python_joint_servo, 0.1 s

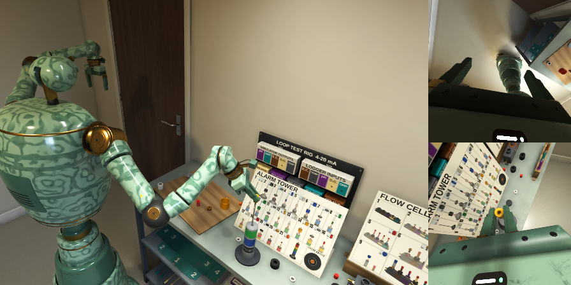R joints -26 48 67 106 65 -112 -106, 210 -761 322, 18 -64 -75, -96 -28 0, 16. L joints 130 37 -111 71 160 -126 76, 518 286 507, 0 0 -100, 0 -100 0, 110. Torso joints 420. Base. Camera -561 -900 943, 82 34 -46, 40 -91 4
right.servo_j([-0.450, 0.844, 1.167, 1.852, 1.138, -1.955, -1.847])
right.gripper.move(0.016)
left.servo_j([2.264, 0.650, -1.939, 1.243, 2.795, -2.196, 1.318])
left.gripper.move(0.110)
torso.move(0.420)
base.move(0.000, 0.000, 0.000)

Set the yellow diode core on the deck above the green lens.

right.servo_j([-0.451, 0.836, 1.157, 1.849, 1.123, -1.935, -1.854])
right.gripper.move(0.013)
